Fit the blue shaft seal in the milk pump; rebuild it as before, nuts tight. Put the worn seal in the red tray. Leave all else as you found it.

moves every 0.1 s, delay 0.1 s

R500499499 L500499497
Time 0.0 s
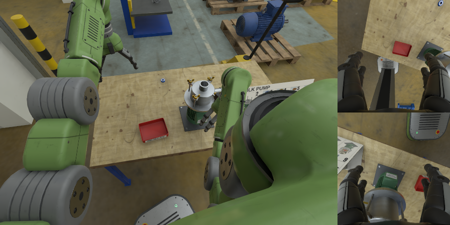C555 R555655349500600500414500449126t518426647i518574647m482574647r482426647e539619278 L447606376500600500586500551126t518574647i518426647m482426647r482574647e449561300 E470556

R499496499 L500496497
R499489498e500491501 L499490498e500490501
R499482498e500484501 L499482498e499483501
R500479498e500480501 L499478497e500479501
R500482498e500482501 L500482497e500483500
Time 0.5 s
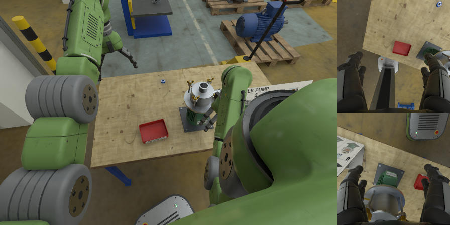C555 R555654349500600500414500449126t518426647i518574647m482574647r482426647e539620278 L447604375500600500586500551126t518574647i518426647m482426647r482574647e449561300 E470556

R500490498e500490501 L500490497e500490501
hold
hold
hold
hold
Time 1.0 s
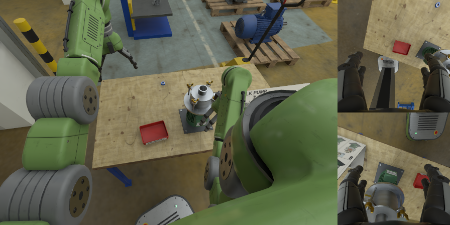C555 R555655349500600500414500449126t518426647i518574647m482574647r482426647e539619278 L447605375500600500586500551126t518574647i518426647m482426647r482574647e449561300 E470556

hold
B500497499
B500491498
B499483496
B499475494
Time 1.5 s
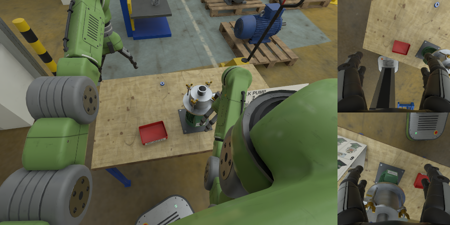C555 R556654350500600500414500449126t518426647i518574647m482574647r482426647e539619279 L448605376500600500586500551126t518574647i518426647m482426647r482574647e450561301 E470556

R504501501 B499468492
B499461490
L503500500 B498455488
B497450487
B497447487
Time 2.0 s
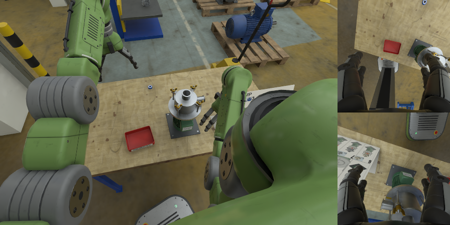C555 R555654349500600500414500449126t518426647i518574647m482574647r482426647e537619277 L447605376500600500586500551126t518574647i518426647m482426647r482574647e447561299 E470556

B498443486
B498441485
B497440484
B497440485
B497441485
